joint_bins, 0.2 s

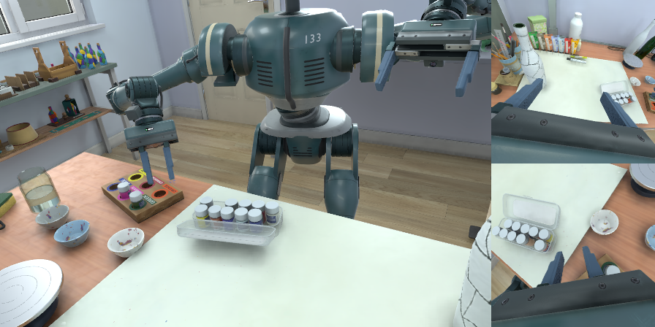R joints 35 68 -28 129 -111 75 21, 442 -247 102, 51 29 -81, 48 -88 -1, 36. L joints 4 99 25 134 -92 53 33, 433 265 300, 79 -30 -53, -38 -93 -3, 110. Torso joints 260. Base. Camera 1052 171 501, -83 -29 -48, -27 96 -11

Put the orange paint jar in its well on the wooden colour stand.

161 83 101 125 108 177 158 84 128 128 128 128 128 128 128 255 128 128 128 128
